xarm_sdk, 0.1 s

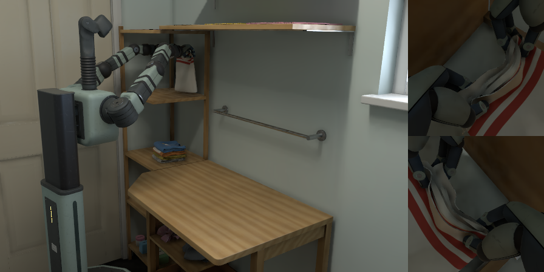R 739 66 598, 79 5 -61, 60 17 78, 0, tips 15 38 102, 18 51 106, 4 47 104, -11 43 103. L 755 167 598, 68 -40 -62, -48 39 -78, 0, tips 14 -37 101, 17 -51 105, 3 -49 105, -11 -45 102. Base. Camera -862 -1540 726, 71 66 -25, 68 -73 1
right.set_servo_cartesian([739.3, 66.0, 597.8, 127.9, 6.0, 98.2])
right.set_gripper_position(0)
right.move_thumb(14.9, 38.3, 101.9)
right.move_index(18.3, 50.8, 106.0)
right.move_middle(3.5, 46.9, 103.9)
right.move_ring(-10.8, 43.1, 102.6)
left.set_servo_cartesian([754.8, 167.1, 597.6, -128.1, 4.4, -123.8])
left.set_gripper_position(4)
left.move_thumb(14.4, -37.0, 101.4)
left.move_index(16.6, -50.8, 105.1)
left.move_middle(3.5, -49.2, 104.6)
left.move_ring(-10.9, -45.0, 101.9)
base.move(0.0, 0.0, 0.0)

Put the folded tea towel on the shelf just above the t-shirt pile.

right.set_servo_cartesian([736.3, 64.1, 592.4, 128.4, 5.7, 98.2])
right.move_thumb(15.1, 52.3, 94.9)
right.move_index(16.8, 35.2, 99.6)
right.move_middle(3.2, 43.4, 102.2)
right.move_ring(-10.8, 43.9, 102.6)
left.set_servo_cartesian([753.7, 168.4, 592.0, -128.7, 4.3, -123.8])
left.set_gripper_position(0)
left.move_thumb(15.4, -49.3, 95.8)
left.move_index(16.8, -38.3, 100.4)
left.move_middle(3.8, -44.6, 102.3)
left.move_ring(-10.8, -44.6, 101.7)
base.move(-0.1, -0.1, 0.0)
